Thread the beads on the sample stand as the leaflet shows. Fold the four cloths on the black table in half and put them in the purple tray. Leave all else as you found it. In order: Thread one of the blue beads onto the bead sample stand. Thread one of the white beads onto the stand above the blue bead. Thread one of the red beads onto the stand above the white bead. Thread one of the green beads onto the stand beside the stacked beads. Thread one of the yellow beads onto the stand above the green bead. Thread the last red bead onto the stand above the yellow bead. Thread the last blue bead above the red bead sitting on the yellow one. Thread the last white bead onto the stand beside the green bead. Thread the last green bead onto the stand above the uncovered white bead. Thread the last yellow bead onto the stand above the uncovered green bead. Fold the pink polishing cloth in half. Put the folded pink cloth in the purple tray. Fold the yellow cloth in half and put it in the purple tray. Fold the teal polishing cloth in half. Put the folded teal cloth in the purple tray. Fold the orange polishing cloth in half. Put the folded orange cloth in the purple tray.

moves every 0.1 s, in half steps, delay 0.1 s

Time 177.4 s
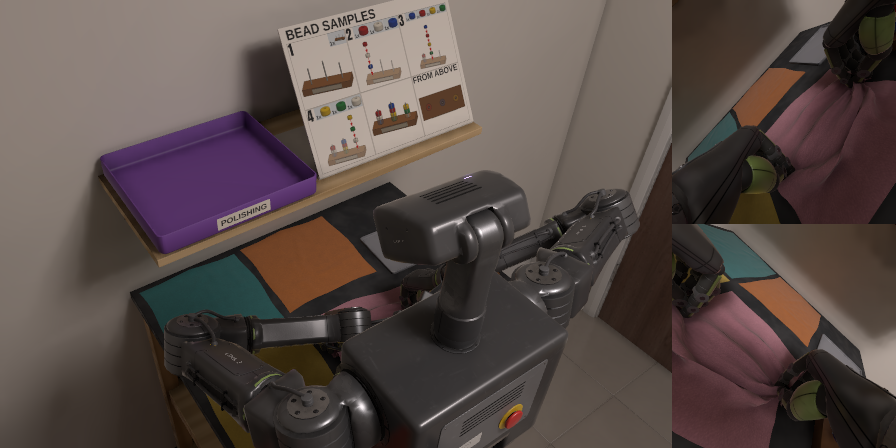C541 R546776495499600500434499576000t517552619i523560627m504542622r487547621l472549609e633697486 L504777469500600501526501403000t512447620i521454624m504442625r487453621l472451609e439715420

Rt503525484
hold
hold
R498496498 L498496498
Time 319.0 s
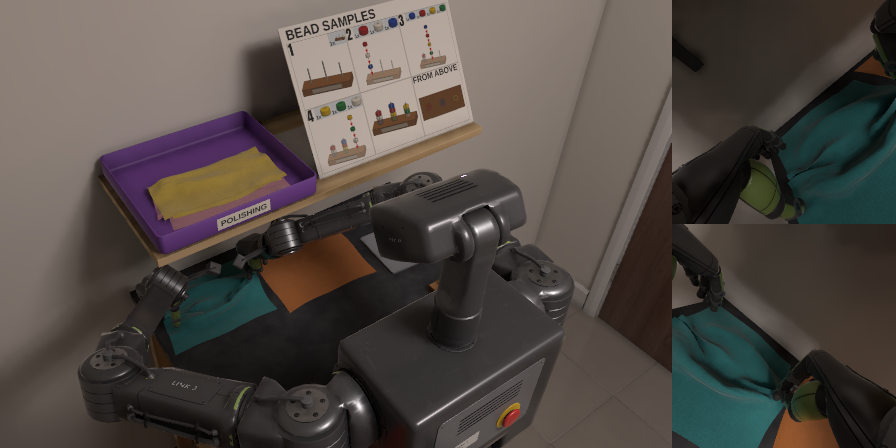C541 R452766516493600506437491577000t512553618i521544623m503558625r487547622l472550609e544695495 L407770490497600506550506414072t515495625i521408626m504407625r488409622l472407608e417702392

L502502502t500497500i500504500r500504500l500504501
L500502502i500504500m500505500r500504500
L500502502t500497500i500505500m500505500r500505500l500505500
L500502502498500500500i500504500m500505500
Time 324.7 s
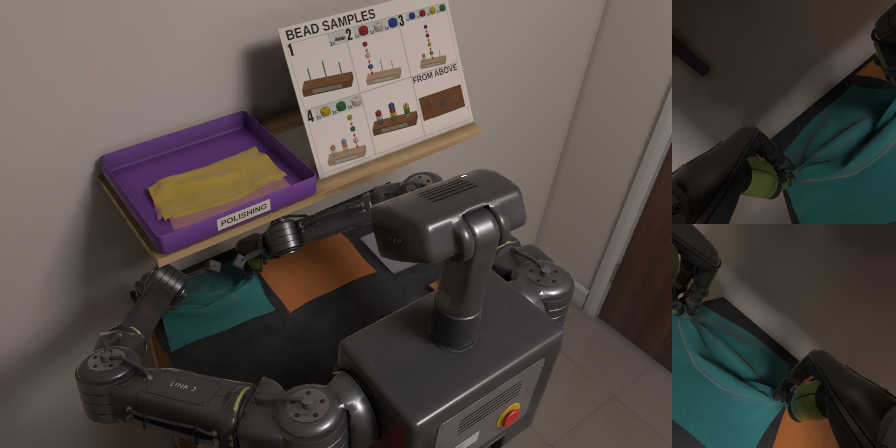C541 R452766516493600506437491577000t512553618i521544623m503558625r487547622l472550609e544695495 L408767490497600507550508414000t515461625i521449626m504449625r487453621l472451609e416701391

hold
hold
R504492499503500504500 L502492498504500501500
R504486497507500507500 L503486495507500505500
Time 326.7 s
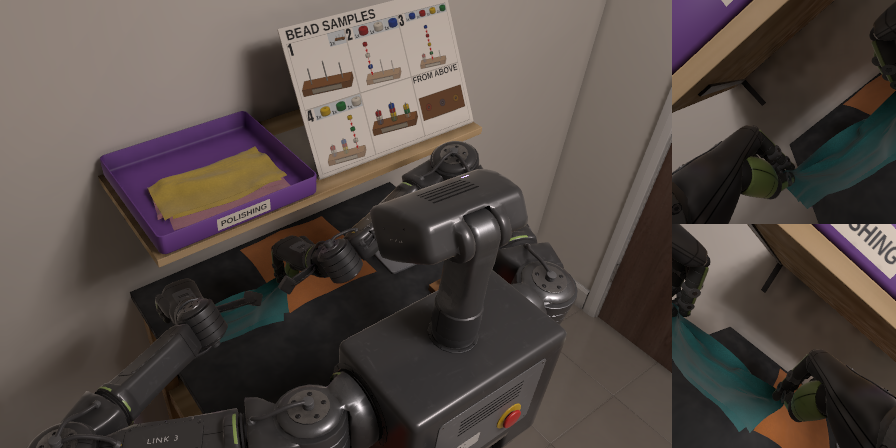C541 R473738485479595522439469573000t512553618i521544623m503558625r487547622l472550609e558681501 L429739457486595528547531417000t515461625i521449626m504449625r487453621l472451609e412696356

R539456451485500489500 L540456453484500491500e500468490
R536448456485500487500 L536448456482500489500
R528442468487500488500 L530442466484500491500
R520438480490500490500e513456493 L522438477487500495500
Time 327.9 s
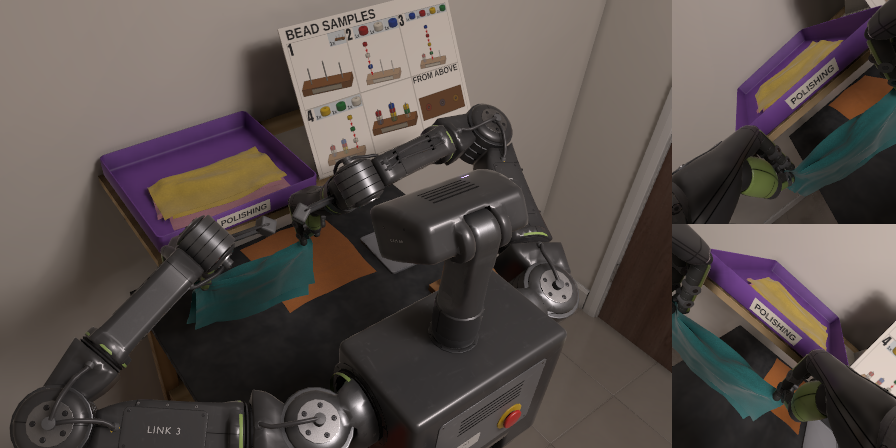C541 R485697472494600504437493577000t512553618i521544623m503558625r487547622l472550609e566658496 L441697444498600507548507413000t515461625i521449626m504449625r487453621l472451609e412676359

R505422505502500500500e511464484 L507422505500500502500
R505422505502500502500e509468484 L507422505502498502500
R505424505503500504500e507472484 L505424505504500501500
R505424507e507472484 L505424507505500503500
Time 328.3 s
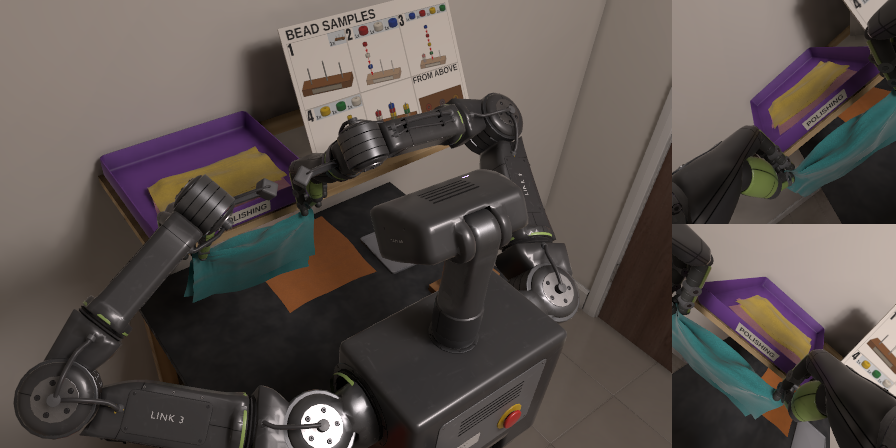C541 R486680473493600505437492577000t512553618i521544623m503558625r487547622l472550609e568651493 L442681445497600508549508413000t515461625i521449626m504449625r487453621l472451609e414668364

R504424509505500503500 L506424509
R504426511 L506426511502500502500
R505430513503500504500 L505428513502500502500
R501430516 L501430516503500504500
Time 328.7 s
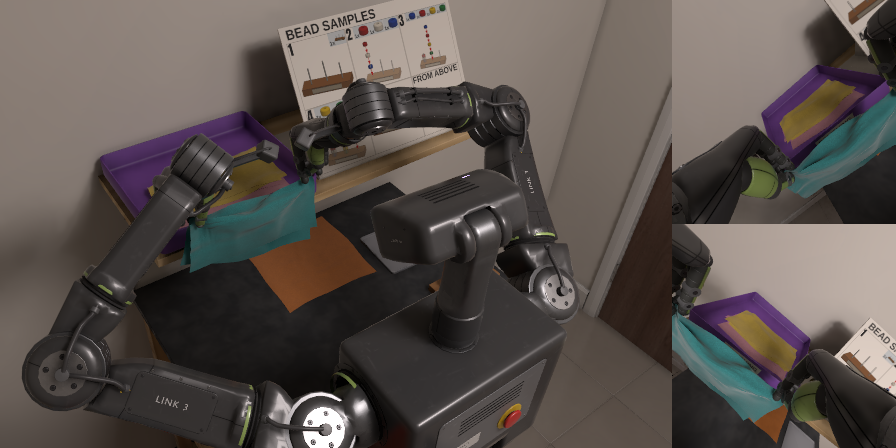C541 R486664475491599508437489577000t512553618i521544623m503558625r487547622l472550609e569645489 L443664448496599510549511413000t515461625i521449626m504449625r487453621l472451609e417660369

R493428524502500502500 L495428525503500504500
R484430534502500502500 L487430535504500501500
R480446543502500502500 L478446543
R475468550502500502500 L475466548
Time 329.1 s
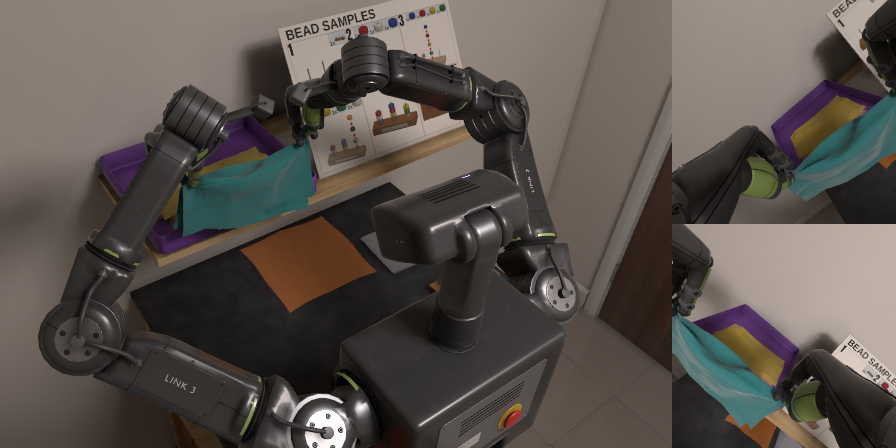C541 R484649482490599509437487577000t512553618i521544623m503558625r487547622l472550609e567640485 L440649454495599513548513414000t515461625i521449626m504449625r487453621l472451609e421653376

R470486553e481500496 L472484553
R466494554e479504496 L468494555
R466496554e473508497 L466498554
R465500552e471510496 L465498552
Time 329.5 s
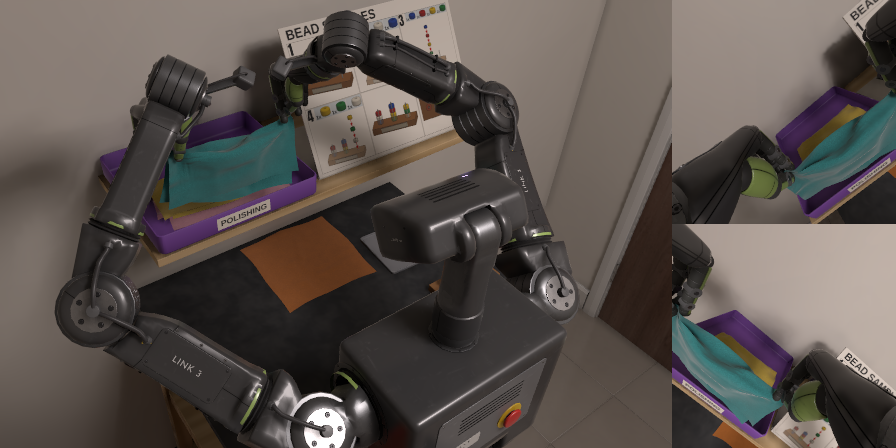C541 R476646494490599509437487577000t512553618i521544623m503558625r487547622l472550609e562640484 L433646466495599512548513413000t515461625i521449626m504449625r487453621l472451609e424650384

R473498540 L474498542
R483498528 L485498525
R494498511 L494496511
hold
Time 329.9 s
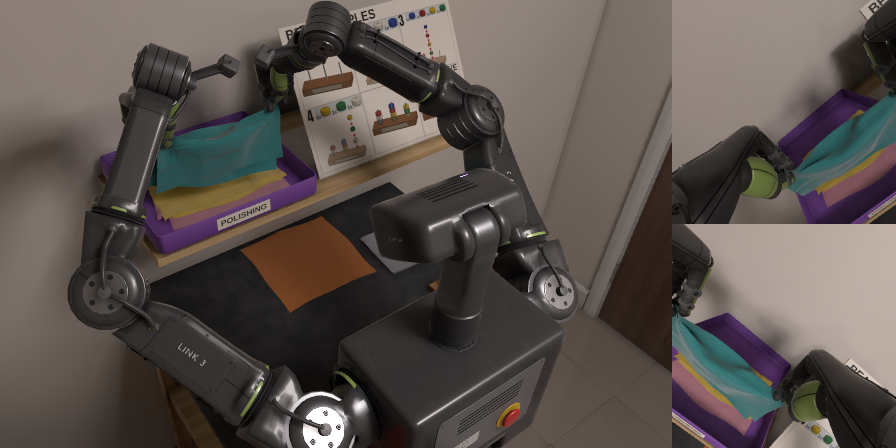C541 R470646502490599509437487577000t512553618i521544623m503558625r487547622l472550609e556641483 L427647474495599513548514414000t515461625i521449626m504449625r487453621l472451609e427650390

hold
hold
hold
hold
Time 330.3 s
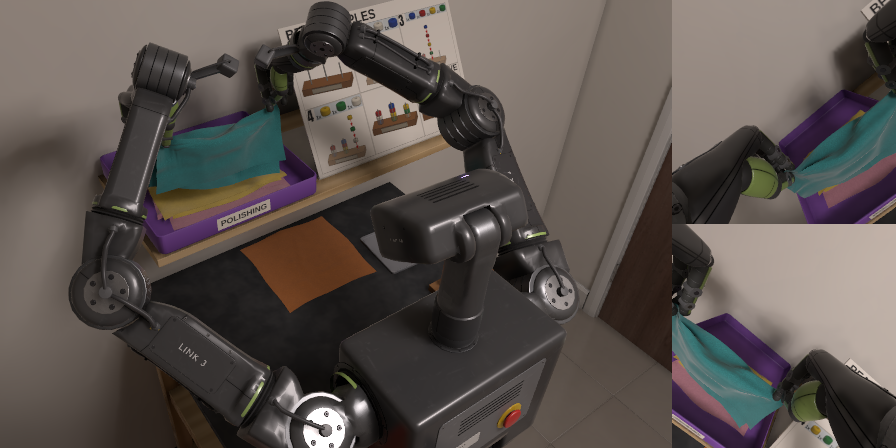C541 R471646502490599510437486577000t512553618i521544623m503558625r487547622l472550609e556641483 L427646474494599513548514414000t515461625i521449626m504449625r487453621l472451609e427650390

hold
L504498499
hold
hold
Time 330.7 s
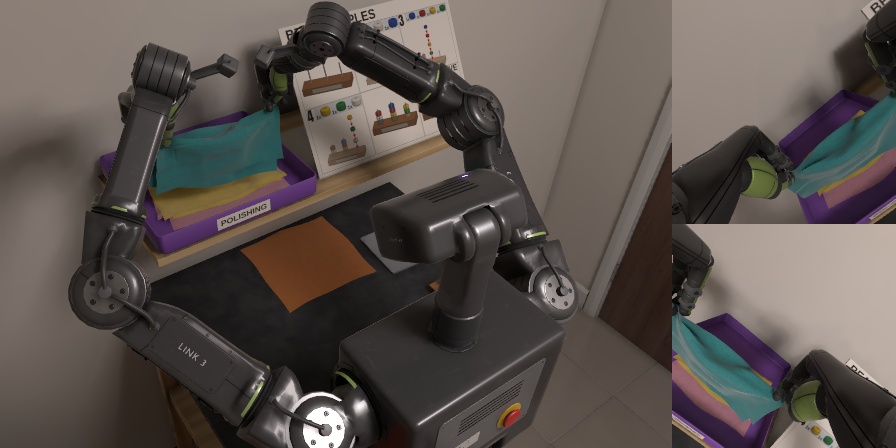C541 R470646502490599510437486577000t512553618i521544623m503558625r487547622l472550609e556642483 L427647475494599513549514414000t515461625i521449626m504449625r487453621l472451609e427650390

hold
hold
hold
hold
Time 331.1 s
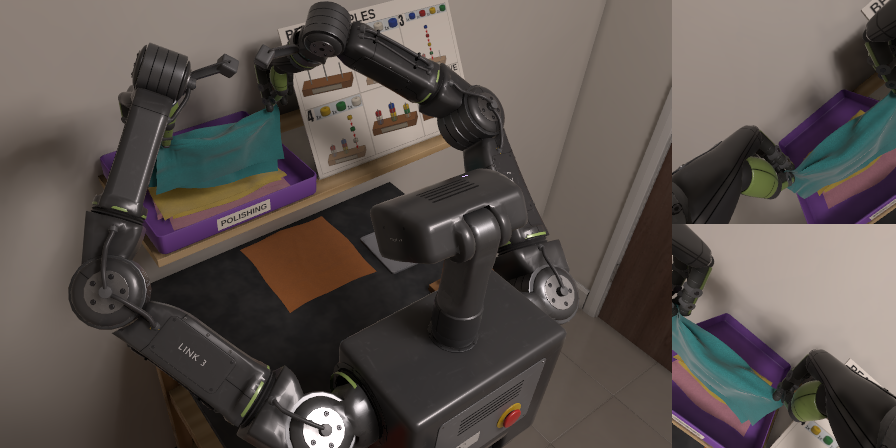C541 R470646502490599510437486577000t512553618i521544623m503558625r487547622l472550609e556642483 L427647475494599513548514414000t515461625i521449626m504449625r487453621l472451609e427650390

L504502499
L504508499
L502516498
R502500500 L502522498
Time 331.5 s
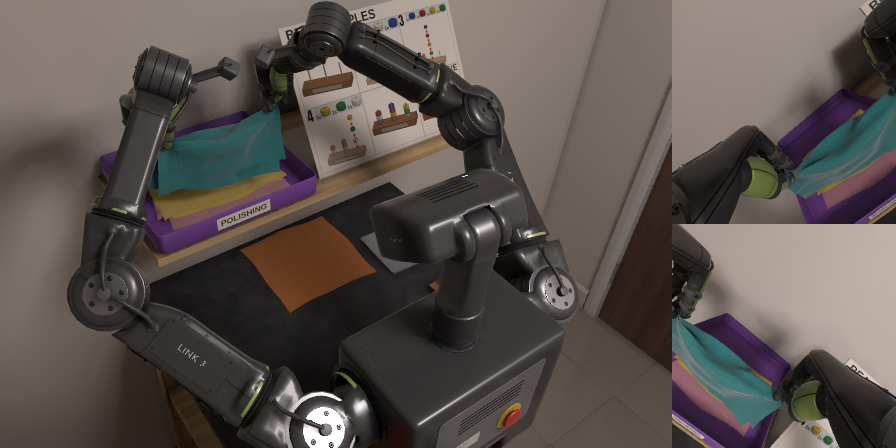C541 R471646502490599510437486577000t512553618i521544623m503558625r487547622l472550609e556642483 L427648475494599513548514414000t515461625i521449626m504449625r487453621l472451609e426651390

R502504502 L504524499
R502506502 L504526501
R504508501 L502526502
R504508501 L502526502
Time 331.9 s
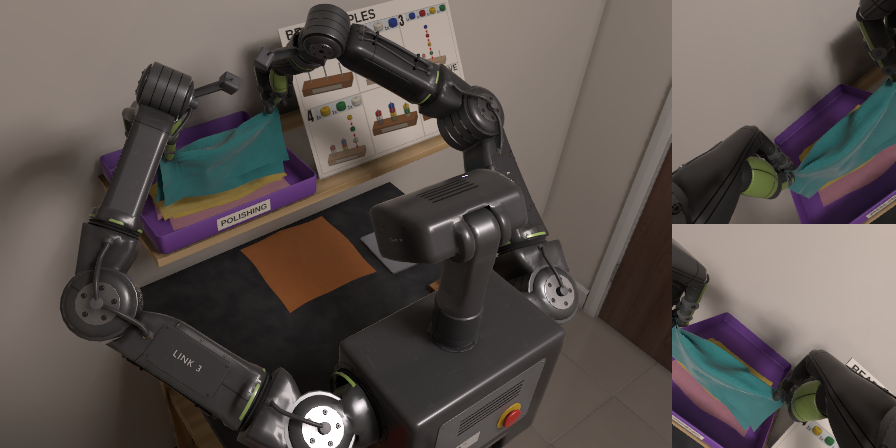C541 R470647502490599510437486577000t512553618i521544623m503558625r487547622l472550609e556642483 L427654475494599513548514414000t515461625i521449626m504449625r487453621l472451609e424654388

R504508501 L504526501
R502510502 L504524501
R503514504 L502524502
R501516506 L501524504
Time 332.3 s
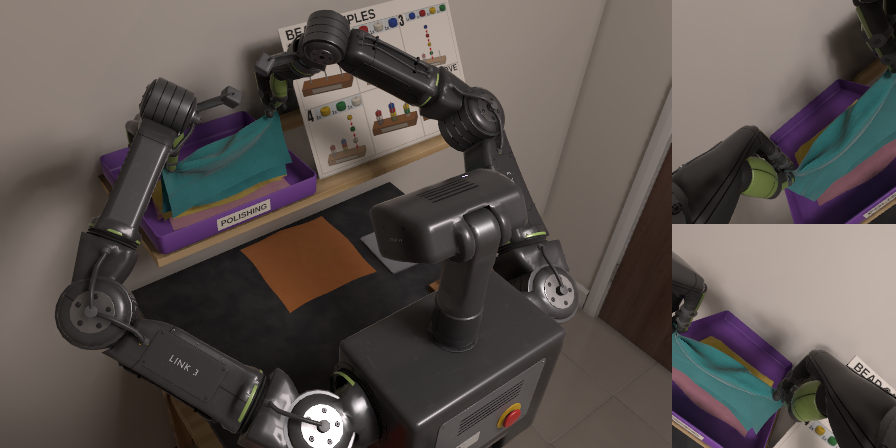C541 R470650503490599510437486577000t512553618i521544623m503558625r487547622l472550609e557643484 L427660475494599513548514414000t515461625i521449626m504449625r487453621l472451609e422657387

R498522509 L498524509
R494524511 L495524513
R493520516 L491518516
R491514518 L489510518
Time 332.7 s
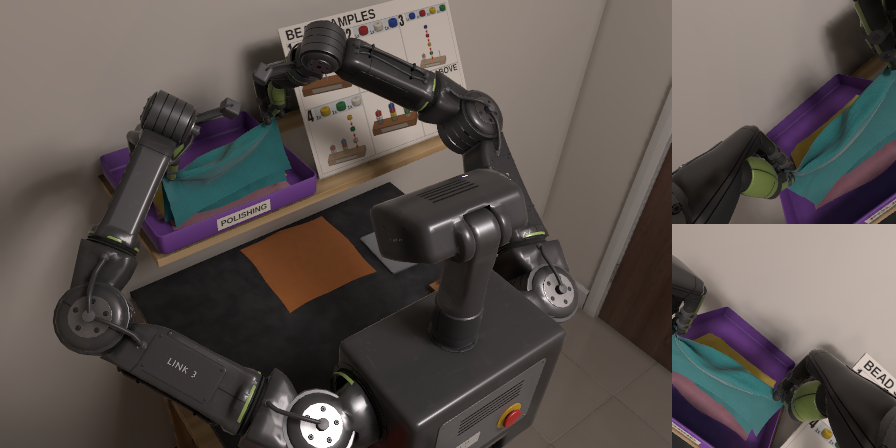C541 R469655505490599510437486577000t512553618i521544623m503558625r487547622l472550609e557646487 L425666478495599513548514414000t515461625i521449626m504449625r487453621l472451609e420660387

R488506523 L488506521
R485502525 L485502525
R483500526 L485500527
R485500525 L486500523
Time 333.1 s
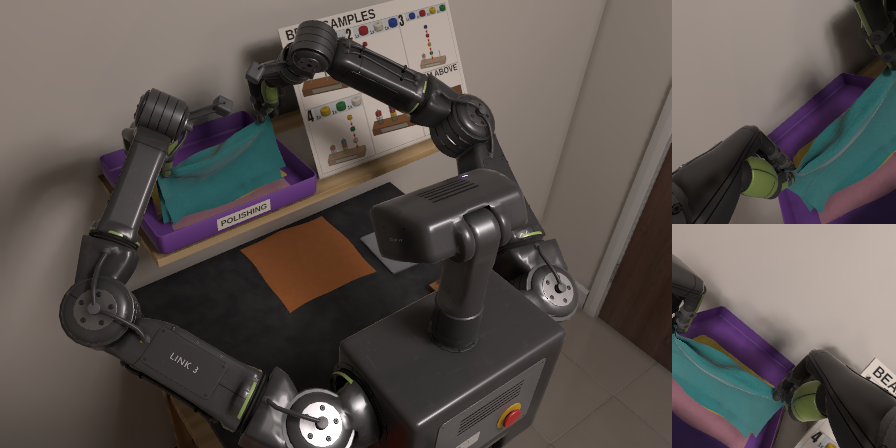C541 R465657512490599509437487577000t512553618i521544623m503558625r487547622l472550609e553648486 L421668484495599513548514414000t515461625i521449626m504449625r487453621l472451609e422661392

R493502516 L493498516
R501502504500500502500 L499496506
R508506490
R515508483
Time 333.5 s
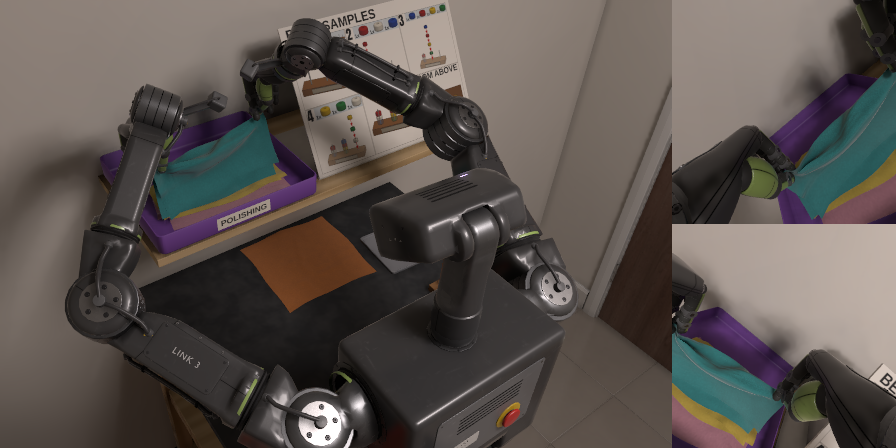C541 R463658514490599509437486577000t512553618i521544623m503558625r487547622l472550609e551649486 L419668486495599513548514414000t515461625i521449626m504449625r487453621l472451609e422661393

R517508484 L505498497
R514506487
R507504493
hold
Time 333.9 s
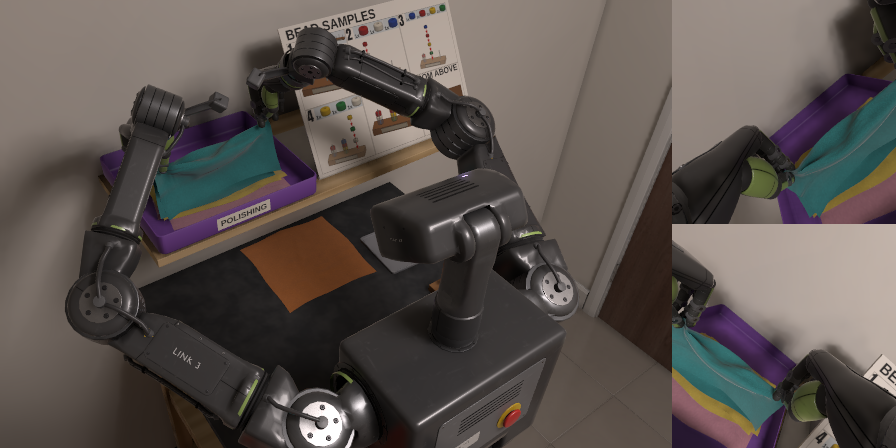C541 R466660511489599510437486577000t512553618i521544623m503558625r487547622l472550609e555650488 L420668486494599513548514414000t515461625i521449626m504449625r487453621l472451609e422661393

hold
hold
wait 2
R504500499 L502500500
R500506502e500498498 L499502504
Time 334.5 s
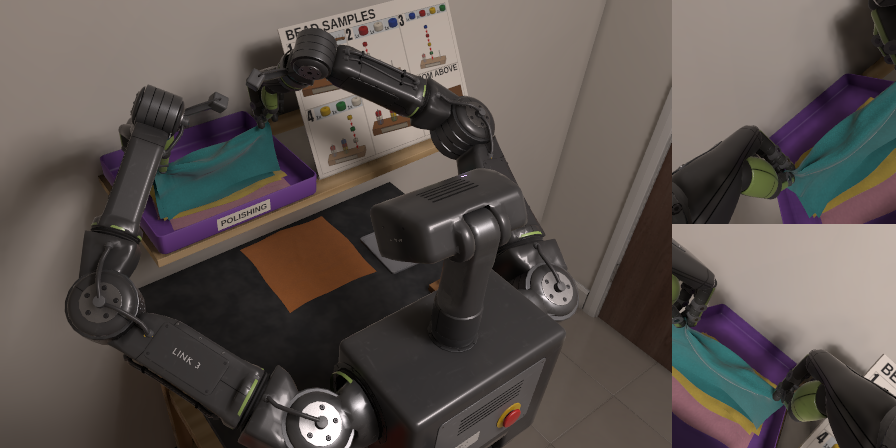C541 R465660510490599510437486577000t512553618i521544623m503558625r487547622l472550609e555650488 L420668486494599513548514414000t515461625i521449626m504449625r487453621l472451609e422662393

R497514507500500498500 L496508509498500498500
R498516511498500498500 L496512511
R495520513498500498500 L494512511498500498500
R493518514498500498500 L494512511
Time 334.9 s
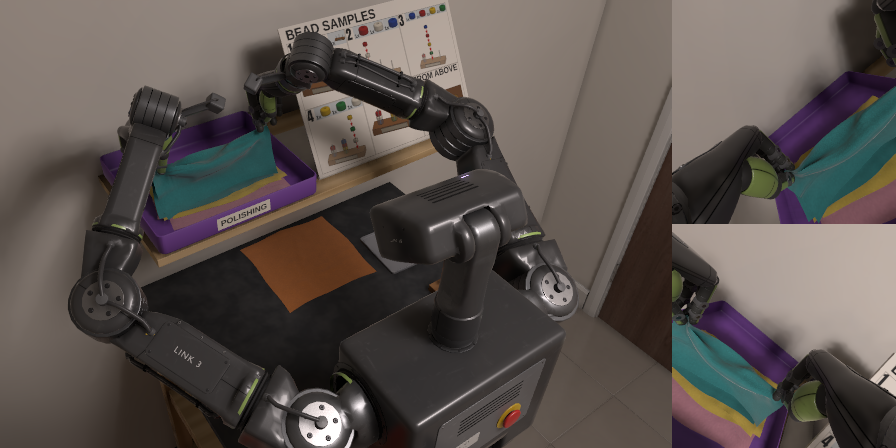C541 R464663512491599508437488577000t512553618i521544623m503558625r487547622l472550609e554650488 L418671488495599512548512413000t515461625i521449626m504449625r487453621l472451609e422662395

R491516514498500498500 L494512511498500498500
R491516516498500498500 L496510509
R491518518 L496510509498500500500
R491516518498500498500 L496510509498500500500
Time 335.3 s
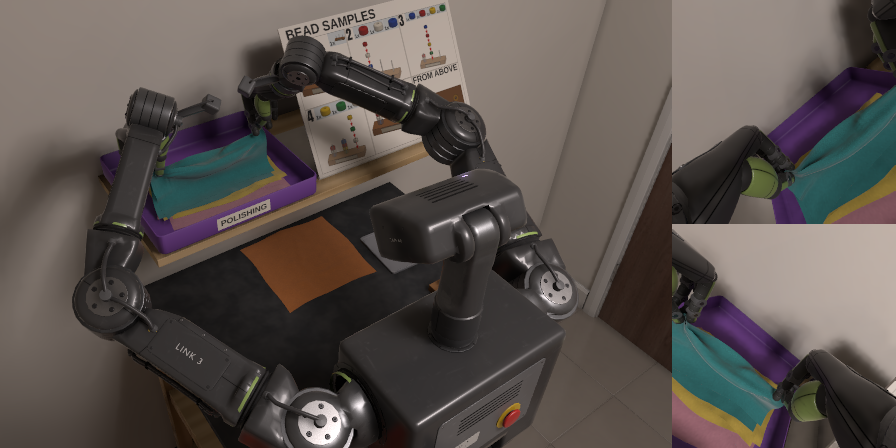C541 R462668516492599506437490577000t512553618i521544623m503558625r487547622l472550609e552653489 L416674490496599510549510413000t515461625i521449626m504449625r487453621l472451609e423663397

R491516518 L496510509498500498500
R491516518 L496510509498500498500
R491516518500500500500 L496510509
R491516516 L498510509
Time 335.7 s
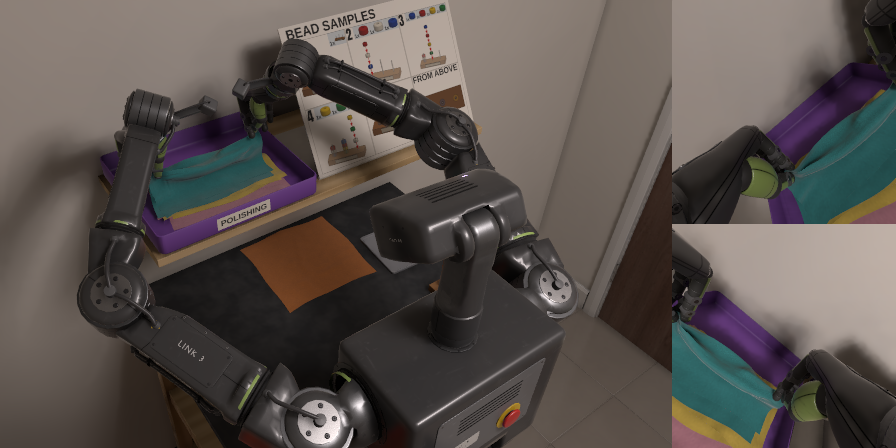C541 R459672520493600505437492577000t512553618i521544623m503558625r487547622l472550609e549656489 L415676493497600508549508413000t515461625i521449626m504449625r487453621l472451609e424664399

R491516516 L498510509498500500500
R491516518500500500500 L495510507
R493516518498500498500 L496510509
R491516518 L496508509500500498500
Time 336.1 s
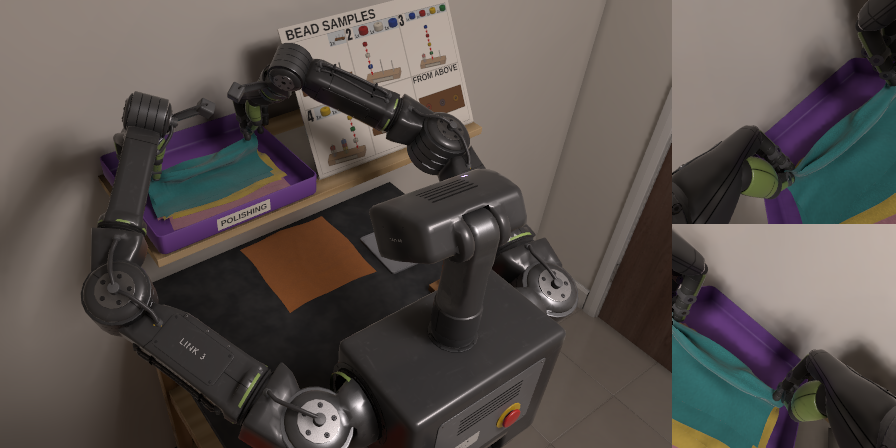C541 R456676525494600505437492577000t512553618i521544623m503558625r487547622l472550609e545658488 L413679495497600507549507413000t515461625i521449626m504450625r487453621l472451609e424665401

R491516518 L496508509
R491516516500500500500 L496508509
R491514516 L498508509498500500500
R493512514500500500500 L497506507
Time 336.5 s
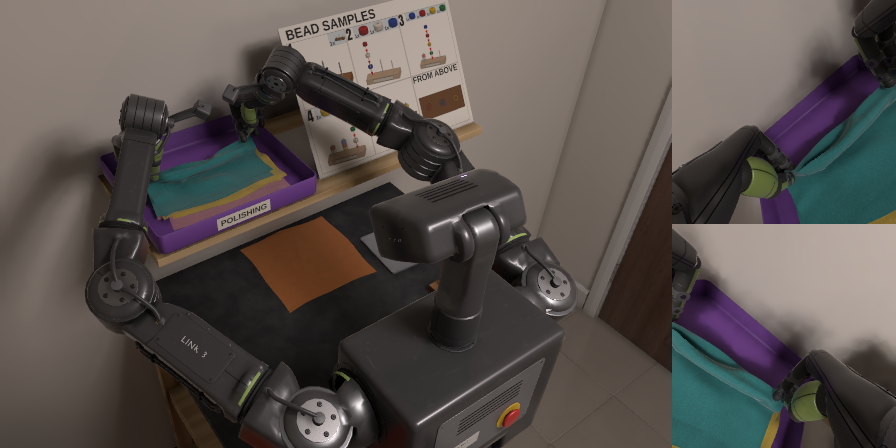C541 R454680529495600504437494577000t512553618i521544623m503558625r487547622l472550609e541660487 L411682497498600506549506413000t515461625i521449626m504449625r487453621l472451609e425666403

R496510511 L499504504
R499506506500500500500 L501500504
L502498502
hold
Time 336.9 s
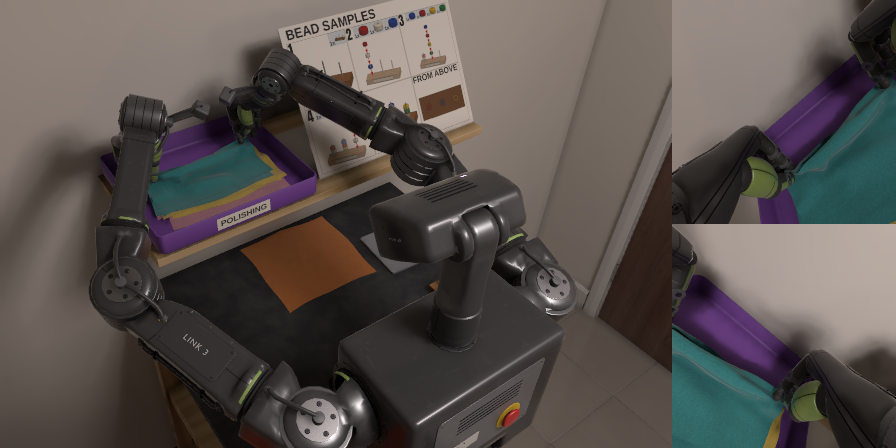C541 R452682531495600503436494577000t512553618i521544623m503558625r487547622l472550609e538662485 L411683499498600506549506413000t515461625i521449626m504449625r487453621l472451609e426667404

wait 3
Rt507518489i498485492m501491496r500502500l499501501 Lt503480492i499512496m500504498r500499501l500498500
Rt505501499i500502500m501499498r499511501l498508501 Lt501493496i500497500m500495499r500490501l499492501
Rt503479505i501520503m501508500r499515500l499515501 Lt501509499i499487500m500485500r499483501l499481501
Rt503472506i502523502m501511500r500516500l500517500 Lt500514500i500482501r500482500l500479500
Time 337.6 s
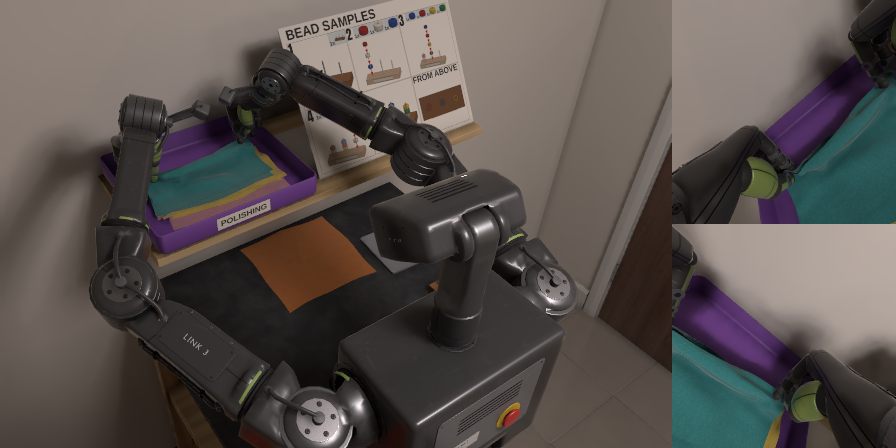C541 R452682531495600503436494577000t512552618i521546624m504559625r487553622l471554610e538662485 L411683498498600506549506413000t514461624i522448626m504447625r487447622l471446610e426667404

Rt504471506i500521502m500511501r501510499 Lt500517501i499483499m500486500r501488499l501486499
R504498499t502484503i499511500m500505501r501509499l501507499 Lt500509501i500490499m500493500r501493499l501494499
Rt500495501i499504500l501505499 Li499497499l501498499
Rr500504500
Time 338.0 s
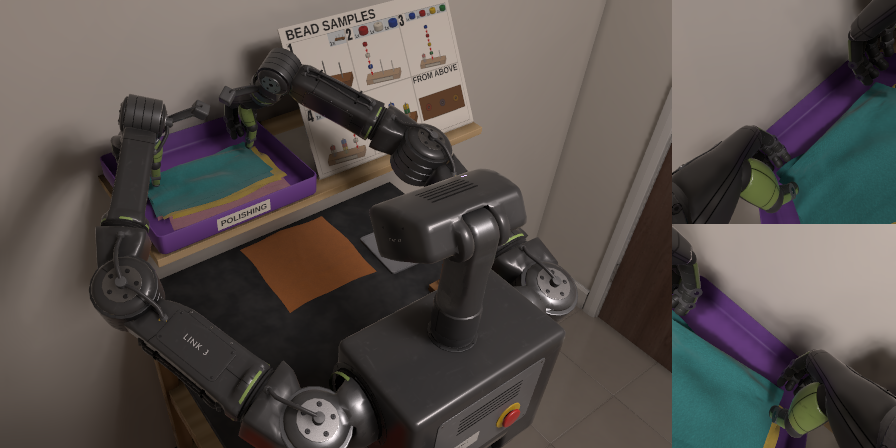C541 R452682531495600503437494577030t515524624i521568625m504570625r488567621l472569610e538662485 L411683498498600506549506413030t515476625i521430626m504431625r488432621l472429609e426667404

hold
hold
L502498500
R504498499 L502498502
R502498502 L503498504
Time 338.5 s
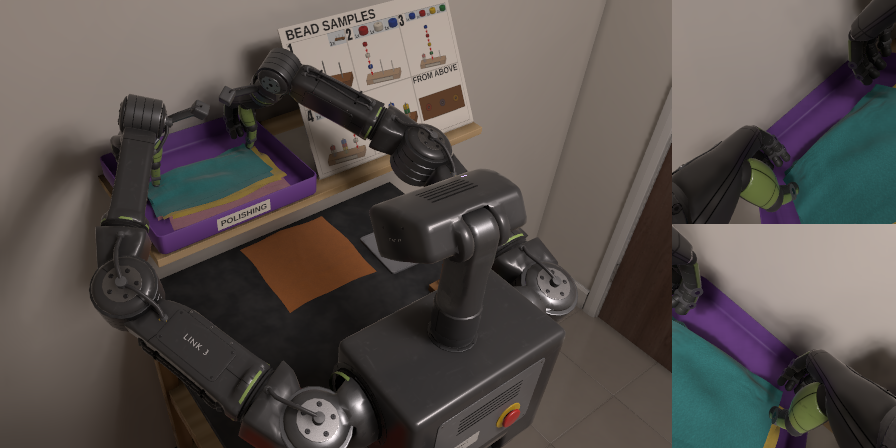C541 R452682531495600503436494577030t515524625i521569626m504569626r487570621l472572609e538662485 L410683499498600506549506413030t515476625i521430625m504431625r488431621l472428609e426667404

R501498504 L501498504
R501500504 L499498504
R499500504 L497500505
R499498504 L497500507
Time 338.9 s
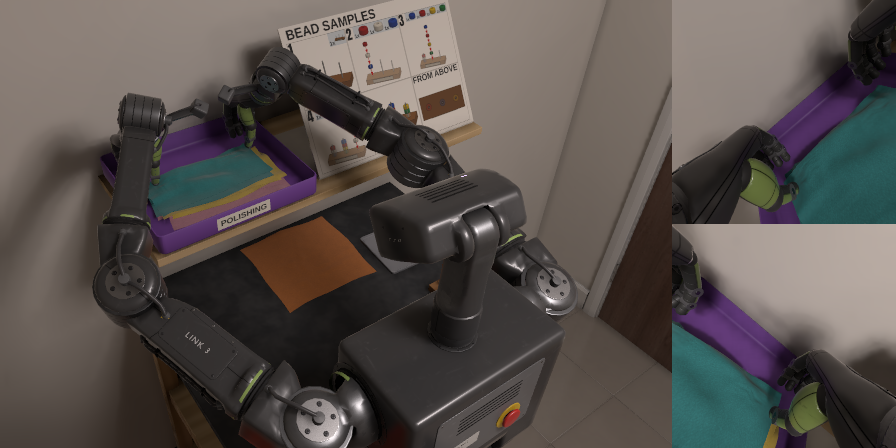C541 R451682532495600503436494577030t515524625i521569626m504569626r487570621l472572609e536662484 L410683500498600506549506413030t515476625i521430625m504431625r488431621l472428609e427667405

R499498506 L498498509
R499500506 L498498509
R499500506502500502500 L498498509502500502500
R499500506 L496498509
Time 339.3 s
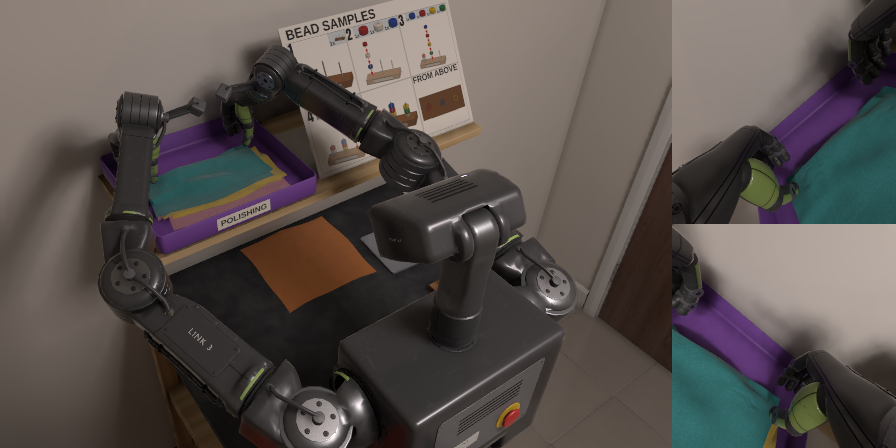C541 R450682534495600503436494577030t515524625i521569626m504569626r487570621l472572609e532662481 L408683502498600506549506413030t515476625i521430625m504431625r488431621l472428609e428666408

R499500506 L497498507
R500498502 L499498504
L502498502
R505498497
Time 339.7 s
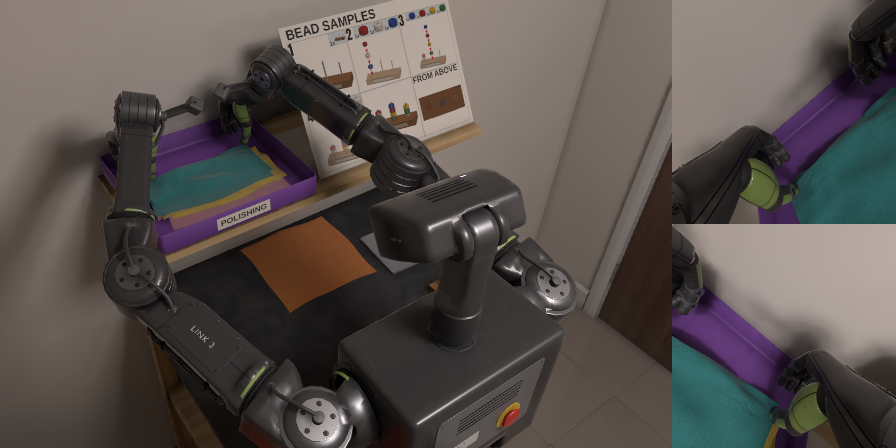C541 R449682536495600504436493577030t515524625i521569626m504569626r487570621l472572609e528662477 L407683504498600506549507413030t515476625i521430625m504431625r488431621l472428609e429666409

hold
hold
hold
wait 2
R509484492500500502500 L505482497
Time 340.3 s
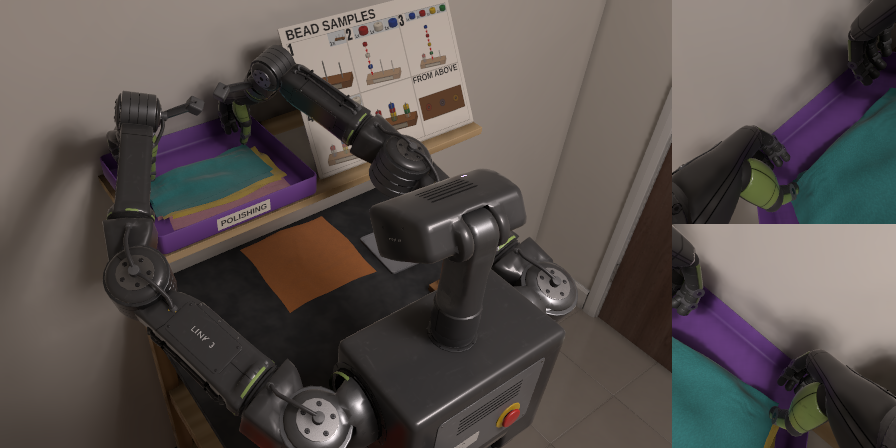C541 R449682536495600504436493577030t515524625i521569626m504569626r487570621l472572609e528662476 L407683504498600507549507413030t515476625i521430625m504431625r488431621l472428609e429666409

R510468488502500502500 L509466494502502502500
R516456478 L518456488
R522456467502500502500 L522454477502502502500
R531466459e562480547 L528464466500502502500
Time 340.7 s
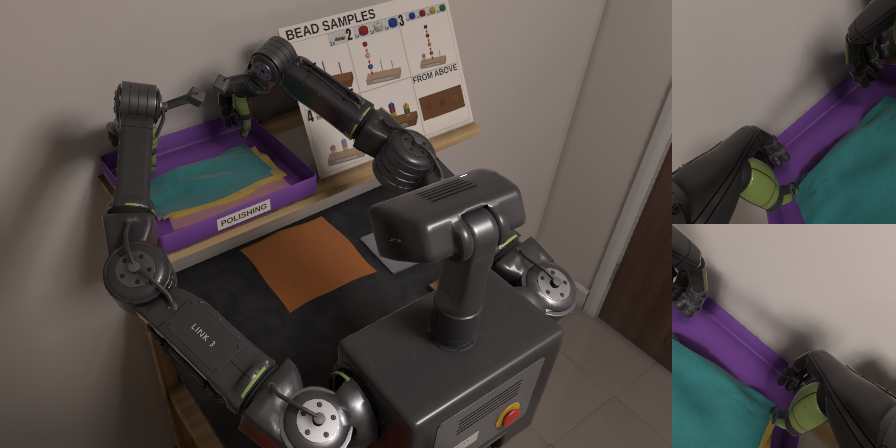C541 R450674532493600506436491577030t515524625i521569626m504569626r487570621l472572609e533658479 L409675501497600508547509412030t515476625i521430625m504431625r488431621l472428609e430663408

R539480451 L535476458
R545484440 L541482449
R555484426 L548484433500500500500
R563488418 L556486422
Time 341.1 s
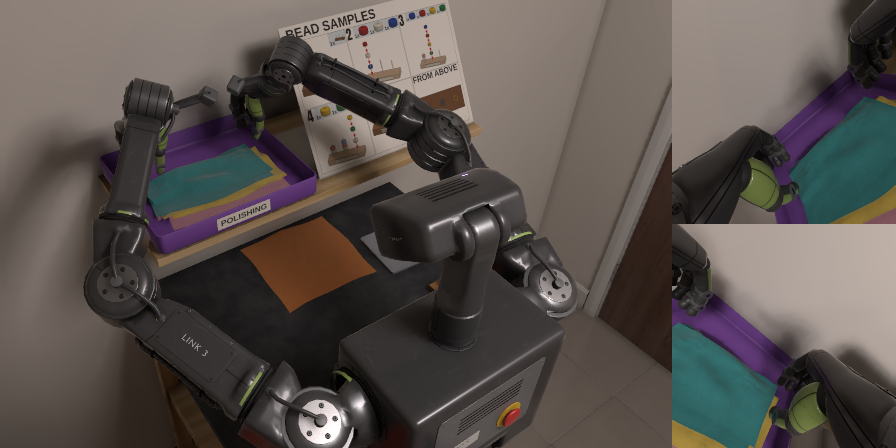C541 R458671522493600507437490577030t515524625i521569626m504569626r487570621l472572609e545656487 L416672492496600508547509412030t515476625i521430625m504431625r488431621l472428609e426662401

R567490417e565486522 L560490421
R568494421e560482513 L564494424
R570500423 L567498426e486494452
R571502425 L569502427
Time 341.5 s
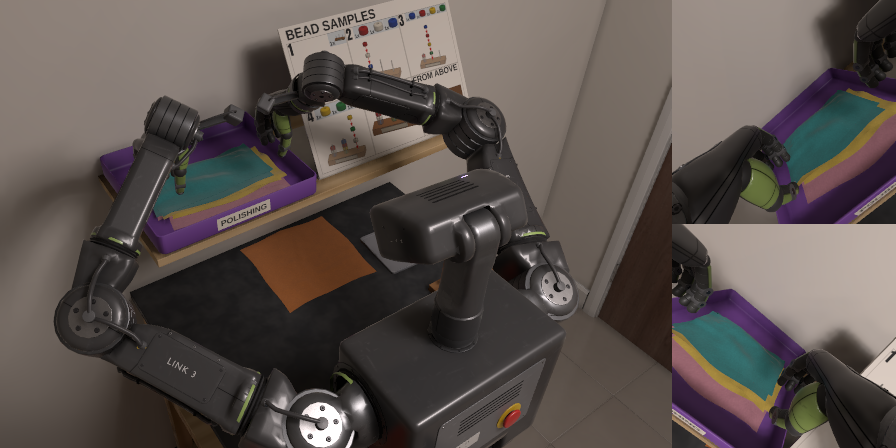C541 R472670504492599507437490577030t515524625i521569626m504569626r487570621l472572609e561652492 L429670475496600509547509412030t515476625i521430625m504431625r488431621l472428609e420662388

R569504425 L569506427
R564508430 L566508432498500500500
R556508442 L558510442
R548518456497500496500 L551520457
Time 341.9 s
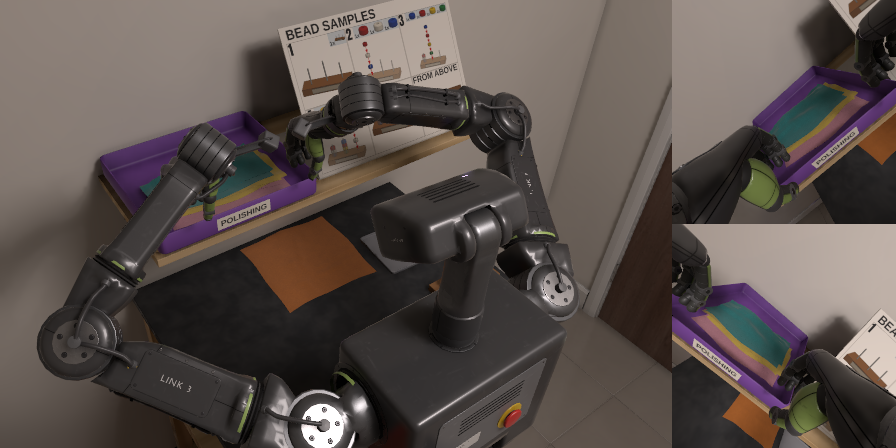C541 R486672489492599507437490577030t515524625i521569626m504569626r487570621l472572609e572651494 L443672460496600509547510412030t515476625i521430625m504431625r488431621l472428609e418661379

R547538472 L548538474
R551560490 L549558490498500498500
R554576504 L556578503
R553586512498500498500e557546519 L556588513498500498500
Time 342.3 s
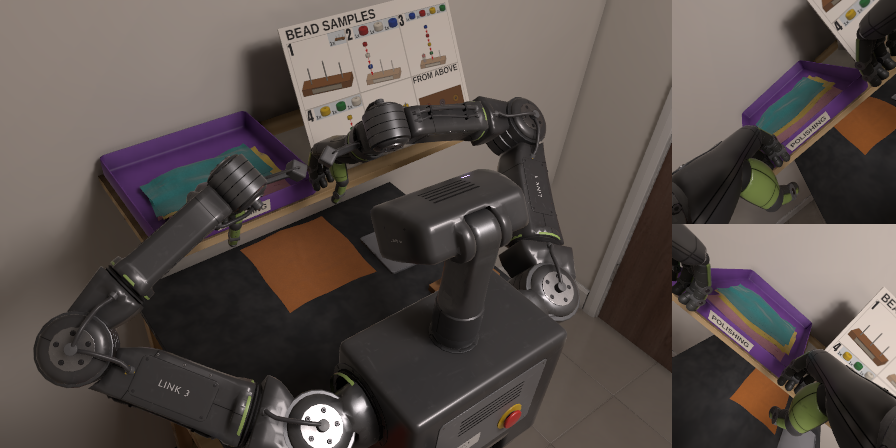C541 R497682484493600506437491577030t515524625i521569626m504569626r487570621l472572609e580655496 L454683455496600508547509412030t515476625i521430625m504431625r488431621l472428609e417663377

R550588517e556548515 L551586518e501518536
R544584518i500501500m500501500r500501500l500501500e552552514 L545582520t500501500i500499500m500499500r500499500l500499500e504518540
R538580519502500500500e547552511 L539580521502500502500
R535578522505500503500t500498500i500503500m500502500r500502500l500502500e550552506 L535580522504500501500t500502500i500498500m500497500r500497500l500498500
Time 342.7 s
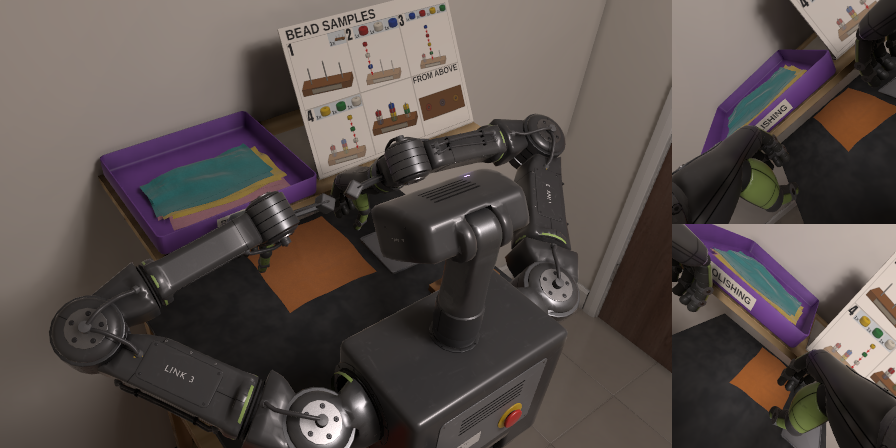C541 R507701488494600505437492577031t515524625i521569626m504570626r487570621l472572609e592665500 L464702459497600507547508412031t515476625i521430625m504430625r488430621l472428609e418667386

R534578526505500505500i500502500e553554502 L533578524507500503500m500498500
R536578526507500505500t500496500i500503500m500503500r500503500l500503500e557556499 L535578524509500504500t500503500i500497500m500497500r500497500l500497500
R536578526507500507500e558556493 L536578526509500504500
R534578526507500507500t500496500i500503500m500504500r500503500l500503500e555548487 L534576528509500504500t500504500i500497500m500497500r500497500l500496500
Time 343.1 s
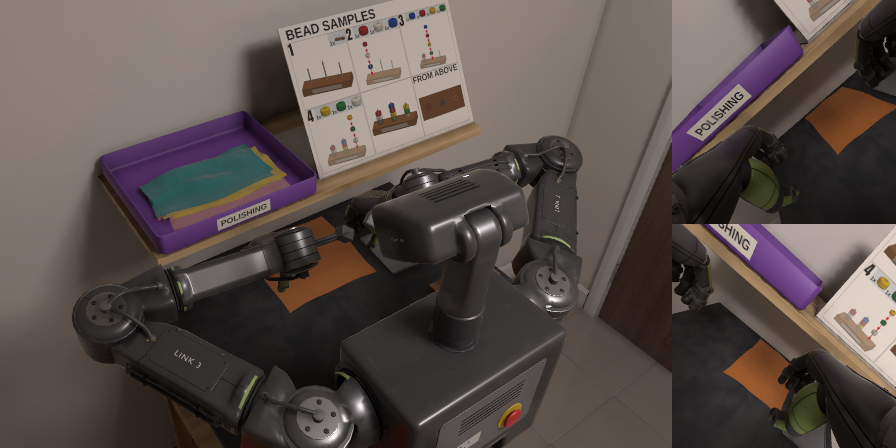C541 R515719494490599510437486577036t515521625i521572626m504572626r487573622l472575609e604677501 L472720465494599512547513413036t515478625i521427625m504428625r488427621l472425609e420674397

R533576530505500505500t500498500e556544483 L532574528509500502500
R527574535505500503500t500497500i500503500m500503500r500503500l500504500e546548483 L527574533507500503500t500504500i500497500m500497500r500496500l500497500
R520574541505500503500e538542484 L520576541505500503500
R514574548505500505500t500497500i500503500m500503500r500503500l500503500 L514574550504500501500t500503500i500497500m500497500r500497500l500497500
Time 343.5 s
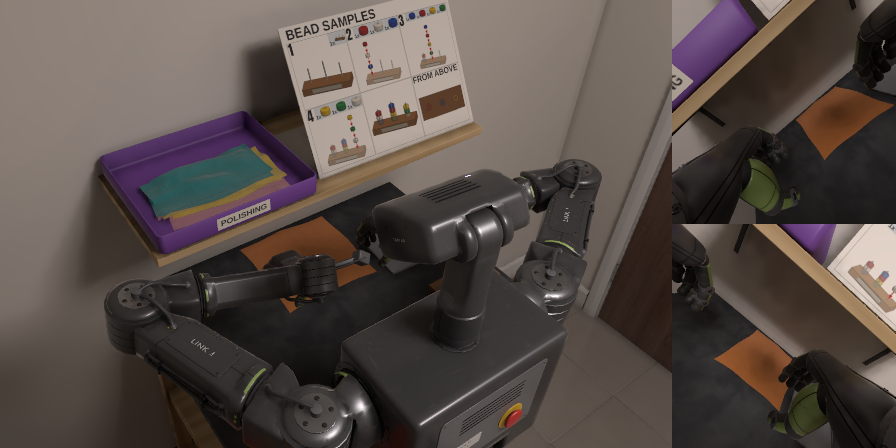C541 R521737501487598514437481576043t515518625i521576626m504576626r487576622l472578609e616688497 L478737473491598517546519413043t515482625i521424626m504424625r487423621l472422609e424683409

R509572555505500503500 L509572555504500501500
R503564558t501497500i500503500m500503500r500503500l501503500 L503564558504500501500t500503500i500497500m500497500r500497500l500497500
R500558559502500502500 L498558560
R492550563500500500500t500497500i500503500m500502500r500503500l500503500 L492550563t500503500i500497500m500497500r500497500l500497500
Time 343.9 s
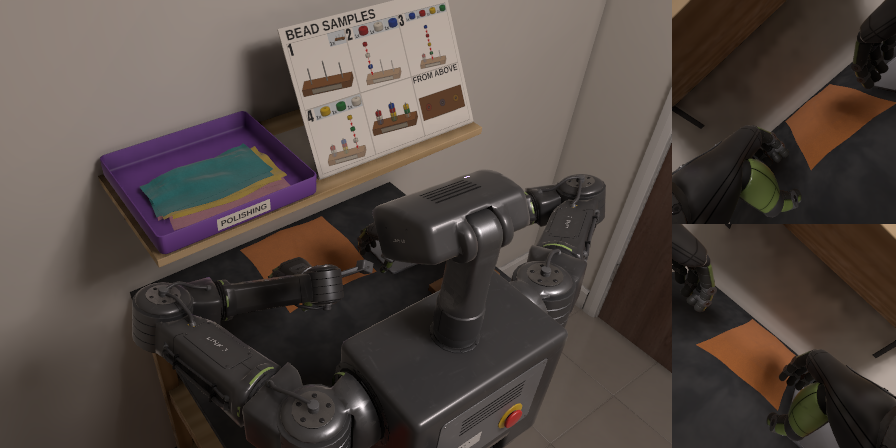C541 R523752515485598516438479575048t515515625i521579626m504579626r487579622l472582609e620695495 L480753486490598519546522414049t515485625i521421625m504421625r487420621l472419609e430694417

R485544570495500497500e470504514 L487544570497500496500
R478538576493502495500t500498500i500502500m500502500r500502500 L478540576493500495500i500498500m500498500
R469534580493502493500l500501500 L469534580491500494500
R464534576490500492500 L465532578488500492500
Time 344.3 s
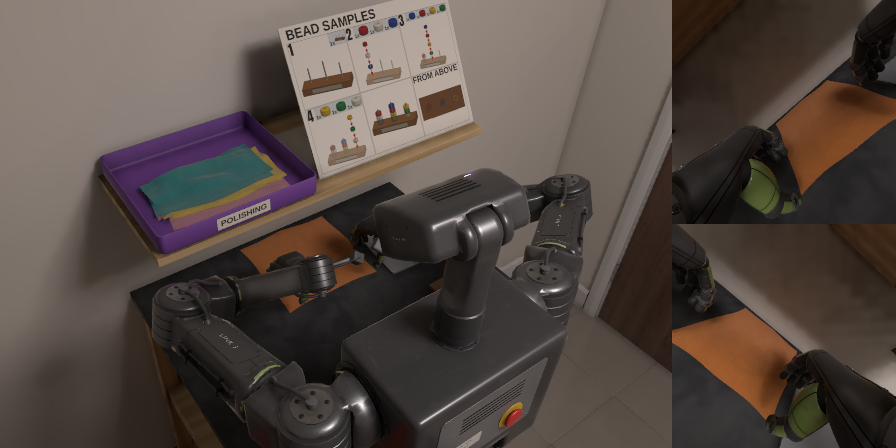C541 R519763531488599512437484576053t515513625i521581626m504581626r487582621l472584609e615697497 L477764502492599515546517413053t515487625i521419625m504419625r487418621l472416609e436699422

R460528573492500491500 L460528577488500492500
R458526567493500493500e425498521 L457524570491500494500
R457522562491500494500 L456520564491500494500
R462514553493500493500 L460516553493500493500
